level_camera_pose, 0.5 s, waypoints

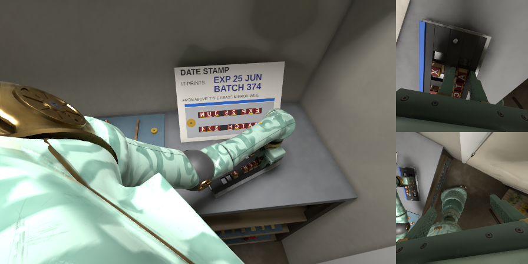R 453 136 25, 1 100 1, 69 0 -72, 110. L 229 627 374, -1 100 0, 46 0 -89, 27. Base. Head 46 51. Camera 668, 0 77 63, 100 0 0
R613534256501600501569500428110 L557657343499600500546500411027 B500500500 E500500

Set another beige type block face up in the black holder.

L549649344499600500531500405027
